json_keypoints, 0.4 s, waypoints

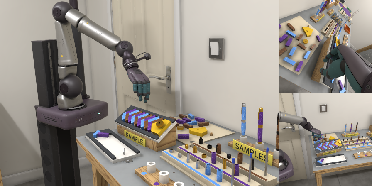R 456 77 994, 0 0 -100, 95 -31 0, 10, tips 15 29 125, 15 65 125, 7 43 74, -10 40 66, -21 39 59. Base. Camera 1246 -856 1295, -64 74 -22, 76 65 -4
{"arm": {"points": [456.3, 77.4, 1114.3, 441.9, 81.5, 994.3, 470.7, 72.2, 994.3], "thumb": [14.7, 28.8, 124.7], "index": [15.2, 64.9, 125.3], "middle": [6.6, 43.2, 73.8], "ring": [-10.0, 40.3, 65.9], "little": [-21.2, 38.8, 59.4]}, "base": [0.0, 0.0, 0.000]}

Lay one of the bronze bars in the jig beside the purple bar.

{"arm": {"points": [474.2, 126.7, 1086.8, 459.4, 123.8, 966.8, 488.9, 129.5, 966.8], "thumb": [14.6, 29.5, 124.2], "index": [15.6, 63.9, 125.3], "middle": [6.6, 43.4, 73.8], "ring": [-10.0, 40.4, 66.1], "little": [-20.9, 38.7, 59.3]}, "base": [-0.1, -0.2, 0.000]}
